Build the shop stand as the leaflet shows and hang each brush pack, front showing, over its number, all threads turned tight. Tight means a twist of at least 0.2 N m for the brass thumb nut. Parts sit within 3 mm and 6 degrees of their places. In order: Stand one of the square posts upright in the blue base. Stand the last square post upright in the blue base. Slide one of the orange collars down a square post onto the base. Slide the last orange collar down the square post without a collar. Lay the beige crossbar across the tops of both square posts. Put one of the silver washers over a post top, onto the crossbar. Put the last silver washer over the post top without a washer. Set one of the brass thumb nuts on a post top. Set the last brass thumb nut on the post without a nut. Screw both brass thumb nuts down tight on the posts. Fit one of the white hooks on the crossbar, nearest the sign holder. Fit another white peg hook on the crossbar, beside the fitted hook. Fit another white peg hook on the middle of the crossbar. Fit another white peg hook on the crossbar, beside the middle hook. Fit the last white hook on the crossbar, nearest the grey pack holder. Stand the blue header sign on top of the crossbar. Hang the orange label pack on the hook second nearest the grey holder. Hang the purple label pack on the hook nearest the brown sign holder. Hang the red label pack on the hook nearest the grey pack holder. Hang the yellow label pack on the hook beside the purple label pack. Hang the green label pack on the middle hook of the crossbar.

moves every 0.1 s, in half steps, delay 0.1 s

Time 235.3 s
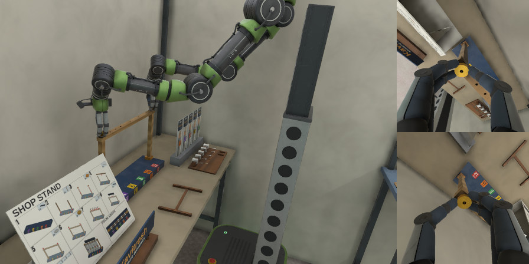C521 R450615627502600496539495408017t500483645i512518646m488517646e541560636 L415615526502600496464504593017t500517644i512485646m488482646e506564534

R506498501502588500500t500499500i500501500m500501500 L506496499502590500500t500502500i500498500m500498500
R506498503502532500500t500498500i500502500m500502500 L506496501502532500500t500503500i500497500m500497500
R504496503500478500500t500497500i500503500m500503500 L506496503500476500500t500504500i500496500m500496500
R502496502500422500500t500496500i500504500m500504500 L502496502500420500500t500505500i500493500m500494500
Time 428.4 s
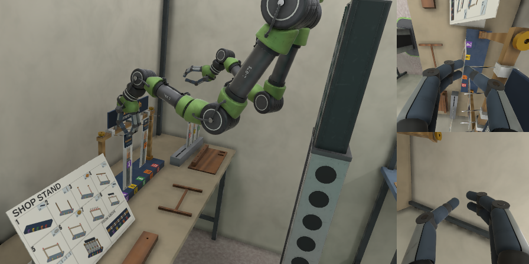C521 R493577650407531520465409478013t500484646i512515647m488515647e586580573 L440616533504600498406505534000t500508645i512494647m488493646e524573479

hold
hold
hold
hold
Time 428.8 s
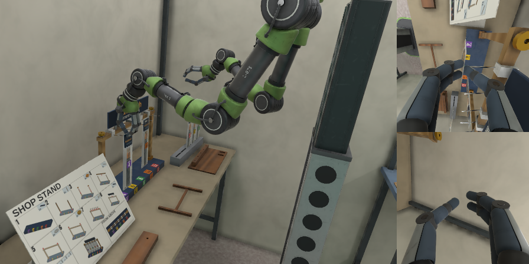C521 R493577650407531520465409478013t500484646i512515647m488515647e586580573 L440616533504600498406505534000t500508645i512494647m488493646e524573479

hold
L502500498502500502500
L500502498505498505500
L500504498505498509500
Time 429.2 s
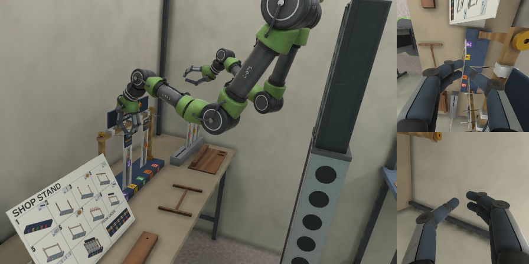C521 R493577650407531520465409478013t500484646i512515647m488515647e586580573 L440616533504600499406504534000t500508645i512494647m488493646e525573479

L500504498505498509500
L502504498505498511500
L500504498505498509500
L494504501
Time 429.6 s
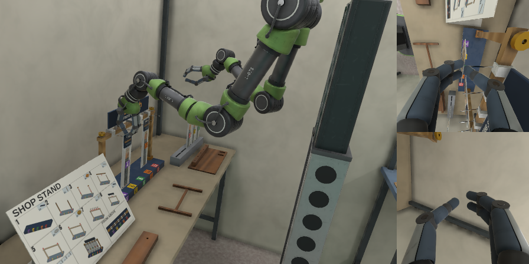C521 R493576650407531520465409478013t500484646i512515647m488515647e586580573 L440616533498600502405498533000t500508645i512494647m488493646e527574477

L488504502
L485504504502500502500
L485504504
L486506502
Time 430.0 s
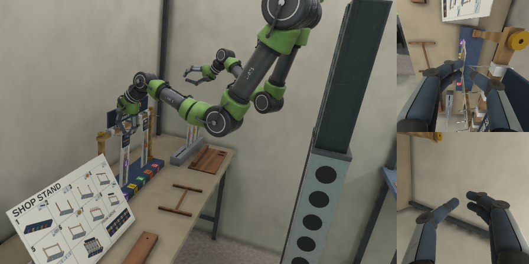C521 R493576650407531520465409478013t500484646i512515647m488515647e586580573 L438616534496600503405495532000t500507645i512493647m488492646e527574477

L488506502
L492508501m500508496
hold
hold
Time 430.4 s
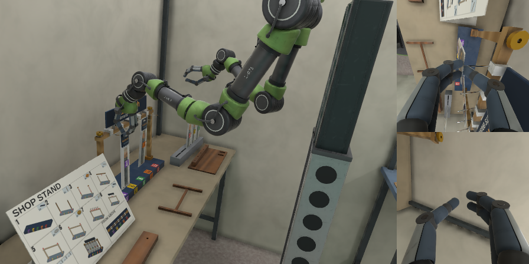C521 R493576649407531520465409478013t500484646i512515647m488515647e586580573 L436616534495600503405495532000t500507645i512492647m488492646e525573478

hold
Lt500495498i500511495
hold
hold
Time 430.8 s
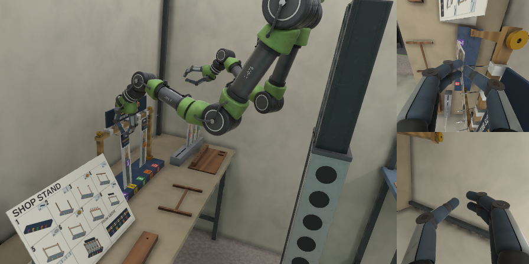C521 R493576649407531520465409478013t500484646i512515647m488515647e586580573 L436616534495600503405495532000t500506644i512492647m488492646e525573478

hold
hold
hold
hold
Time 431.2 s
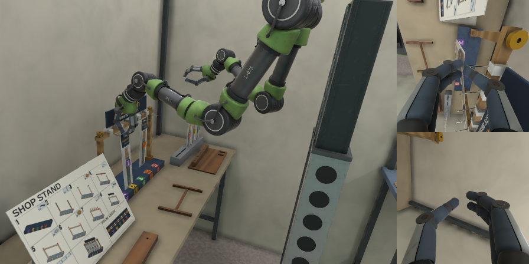C521 R493576650407531520465409478013t500484646i512515647m488515647e586580573 L436616535495600503405495532000t500507644i512492647m488492646e525573478

hold
L511504493
L522502489
L528500486
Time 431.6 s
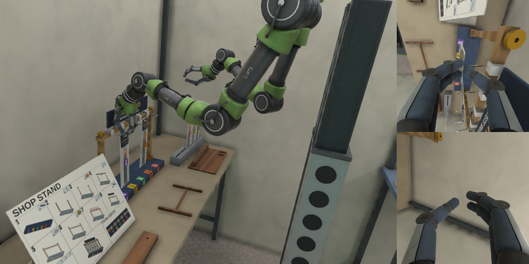C521 R493577650407531520465409478013t500484646i512515647m488515647e586580573 L436617534495600503405495532000t500507645i512492647m488492646e525573478

L528498488
L519498491
hold
Li500507497m500506498
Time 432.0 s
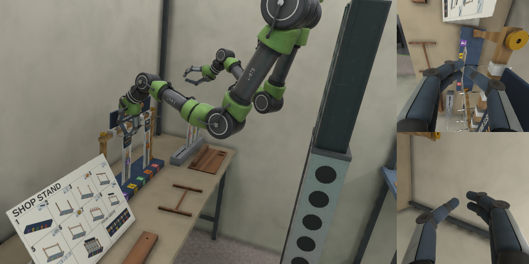C521 R493577650407531520465409478013t500484646i512515647m488515647e586580573 L440617533495600503405495532000t500509645i512494646m488493646e529575476

hold
hold
hold
hold
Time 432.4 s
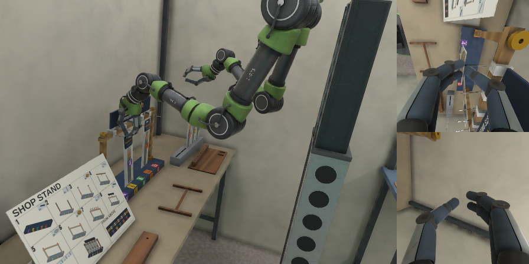C521 R493577650407531520465409478013t500484646i512515647m488515647e586580573 L440617533496600503405495532000t500509645i512494646m488493646e529575476

hold
hold
hold
hold
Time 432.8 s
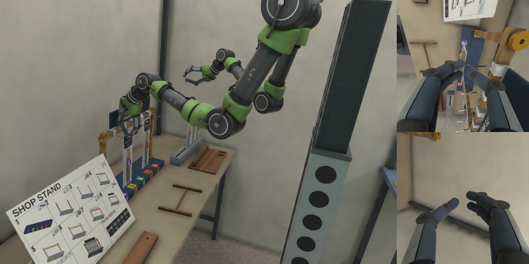C521 R493577650407531520465409478013t500484646i512515647m488515647e586580573 L440617533496600503405495532000t500509645i512494646m488493646e529575476

hold
L505500497499500504500
L506500497501500508500
L509500495502500512500
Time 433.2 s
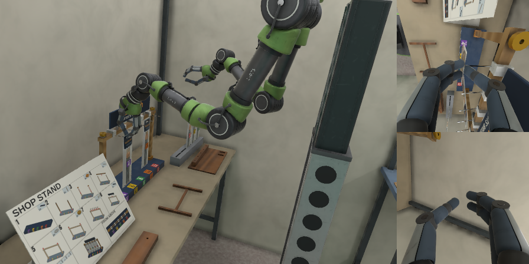C521 R493577650407531520465409478013t500484646i512515647m488515647e586580573 L440617533495600503405494532000t500509645i512494646m488493646e529575476

L507500495502498514500
L507500495502498514500
L507500495502498514500
L507500495502498512500
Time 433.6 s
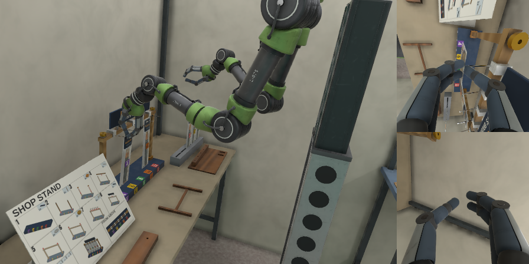C521 R493576650407531520465409478013t500484646i512515647m488515647e586580573 L441617532487599504406486531000t500509645i512495646m488493646e533577473

L505500497500498512500
L498500500501500508500
L492502503
L485502504
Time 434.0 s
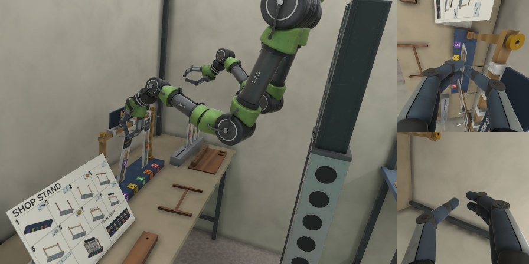C521 R493576650407531520465409478013t500484646i512515647m488515647e586580573 L441617532481598504407480531000t500509645i512495646m488493646e536578472

L483500504
L486502502
L490502501
L494502499
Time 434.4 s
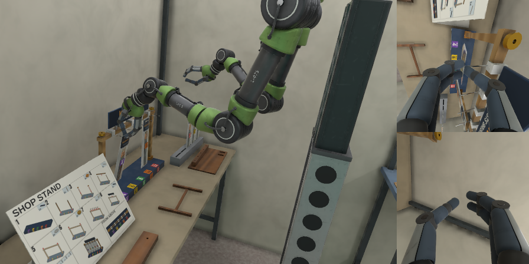C521 R493577650407531520465409478013t500484646i512515647m488515647e586580573 L439617533480598505407480531000t500509645i512494646m488493646e534577473

hold
hold
hold
hold
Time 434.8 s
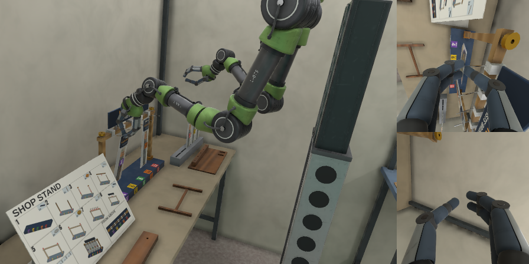C521 R493577650407531520465409478013t500484646i512515647m488515647e586580573 L438617533480598505407480531000t500509645i512494646m488493646e534577473

hold
hold
hold
hold
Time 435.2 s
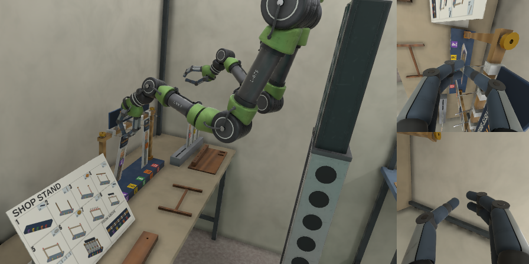C521 R493577650407531520465409478013t500484646i512515647m488515647e586580573 L438617533480598505407480531000t500509645i512494646m488493646e534577473

hold
hold
L511498495
L519498493
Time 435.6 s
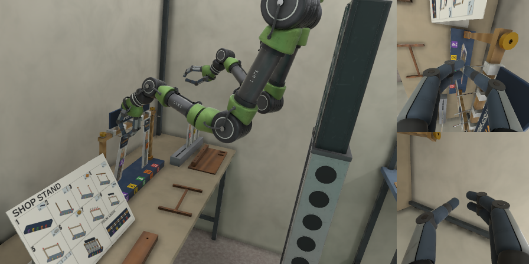C521 R493577650407531520465409478013t500484646i512515647m488515647e586580573 L438618533480598505407480531000t500509645i512495646m488493646e534577473

L528498490
L528496488
L521498491
hold
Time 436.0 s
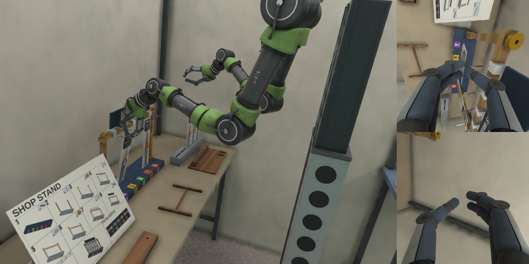C521 R493577650407531520465409478013t500484646i512515647m488515647e586580573 L442617532480598505407480531000t500509645i512495646m488493646e537578471

hold
hold
Lt500491497i500506498
hold
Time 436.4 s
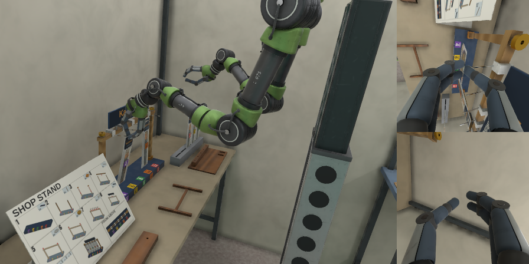C521 R493577650407531520465409478013t500484646i512515647m488515647e586580573 L443617532480598504407480531000t500509645i512495646m488493646e538578471

hold
hold
hold
hold
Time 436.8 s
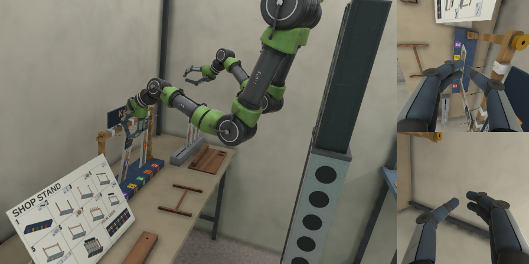C521 R493576650407531520465409478013t500484646i512515647m488515647e586580573 L443617532480598505407480531000t500508646i512494647m488493646e538578471

hold
hold
hold
hold
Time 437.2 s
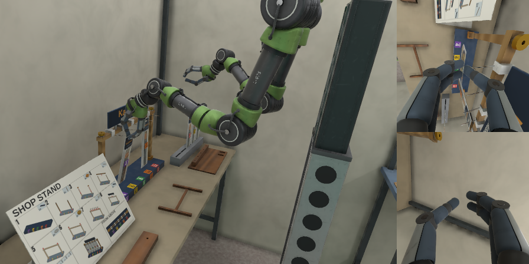C521 R493577650407531520465409478013t500484646i512515647m488515647e586580573 L443617532480598504407480531000t500508646i512494647m488493646e538578471

hold
hold
hold
L502496500498498498500
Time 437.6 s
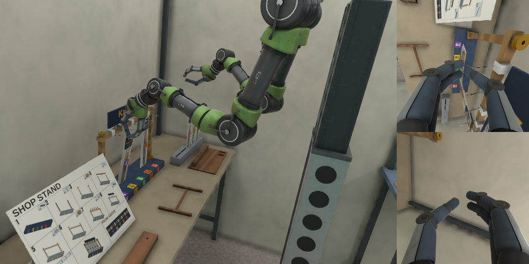C521 R493577650407531520465409478013t500484646i512515647m488515647e586580573 L443617532480598505407480531000t500508646i512494647m488493646e538578471

L502494502495496495500
L501492504493496493500
L501490504491496493500
L501490504491496493500
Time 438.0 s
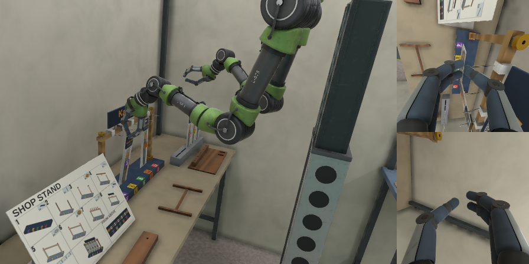C521 R493577650407531520465409478013t500484646i512515647m488515647e586580573 L443617532483599501406484529000t500508646i512494647m488493646e536578472

L501490504493496493500
hold
hold
hold
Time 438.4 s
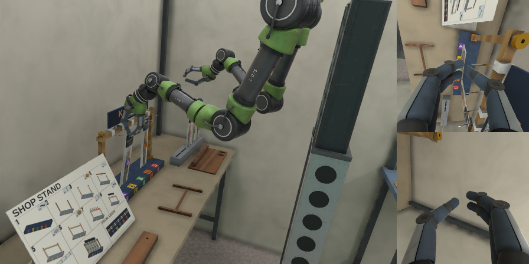C521 R493577650407531520465409478013t500484646i512515647m488515647e586580573 L443616533487599497405488528000t500508646i512494647m488493646e533576475

L496500497
L490502499
L486502500
L486500502
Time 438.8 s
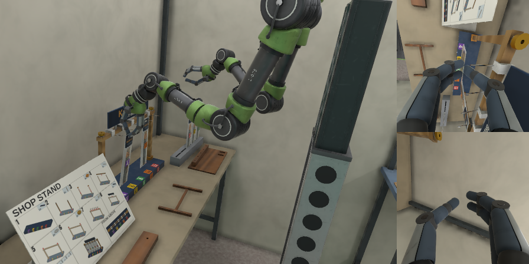C521 R493576649407531520465409478013t500484646i512515647m488515647e586580573 L442616533487599497405488528000t500508646i512494647m488493646e533576476

L487500504
L490500503502500500500
L492500501
L492500501
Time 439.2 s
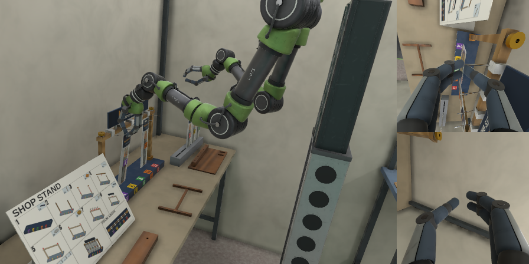C521 R493577650407531520465409478013t500484646i512515647m488515647e586580573 L439616534487599498405488528000t500508646i512494647m488493646e531575477

hold
hold
hold
hold
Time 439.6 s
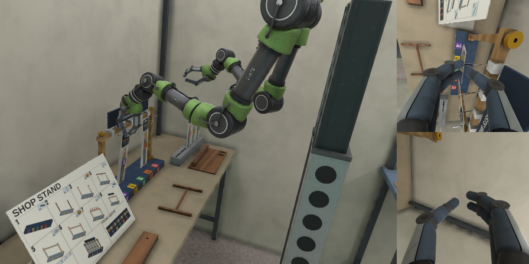C521 R493577650407531520465409478013t500484646i512515647m488515647e586580573 L438616534487599498405488528000t500508646i512494647m488493646e530575477

L503498496
L501498494501500504500
L501498490503502508500
L497500490503502510500
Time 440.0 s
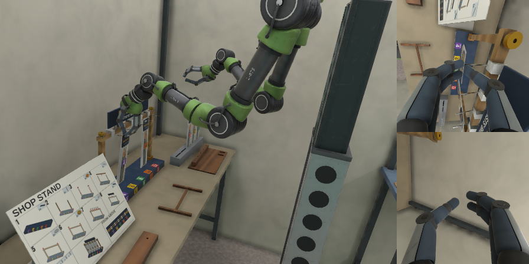C521 R493577650407531520465409478013t500484646i512515647m488515647e586580573 L438616534486599498405487528000t500508646i512494647m488493646e530575477

L497500490503502508500t500491496i500507497m500505498
L495500493
L492500497
hold
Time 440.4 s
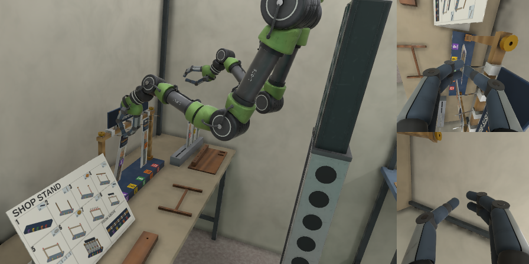C521 R493576649407531520465409478013t500484646i512515647m488515647e586580573 L437616533482598500406482529000t500508646i512494647m488493646e532576475

hold
hold
hold
Lt500494497i500505497m500504498
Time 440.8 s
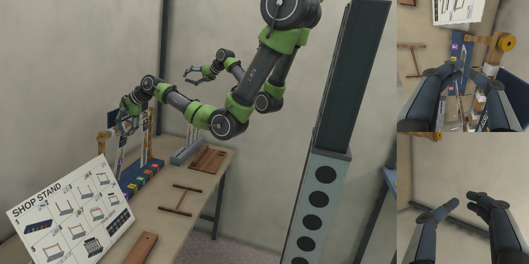C521 R493577650407531520465409478013t500484646i512515647m488515647e586580573 L437617533481598500406482529000t500508646i512494647m488493646e532576476

Lt500498499i500502499m500501499
Lt500501500i500499500m500499500
Lt500502500i500498500m500498500
Lt500503500i500496500m500497500
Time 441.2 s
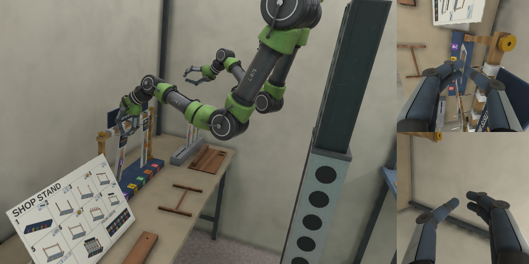C521 R493577650407531520465409478013t500484646i512515647m488515647e586580573 L437617533481598500406482529000t500509646i512493647m488491646e532576475

Lt500504500i500495500m500496500
Lt500506500i500493500m500494500
Li500495500m500496500
Lt500503500
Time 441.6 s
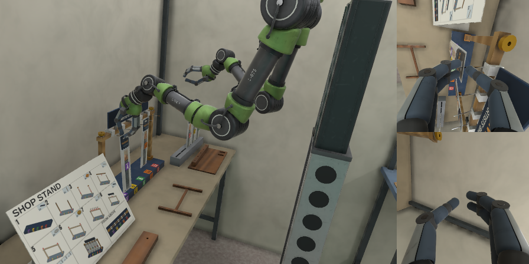C521 R493577650407531520465409478013t500484646i512515647m488515647e586580573 L437617533481598500406482529010t500514646i512487647m488487646e532576476

hold
L500498498500500502500
L498498498505502507500
L498498498512506514500
